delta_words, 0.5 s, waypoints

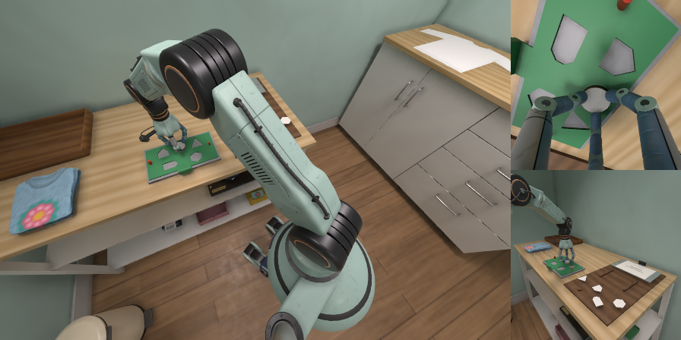R -324 554 459, 0 100 -1, -41 1 91, 33, tips 0 -23 146, 22 12 146, -22 13 146. Base. Camera 592, 0 86 52, 100 0 0

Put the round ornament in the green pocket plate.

R down 8 tipaway 0 close 15t500502499i495498498m507497497
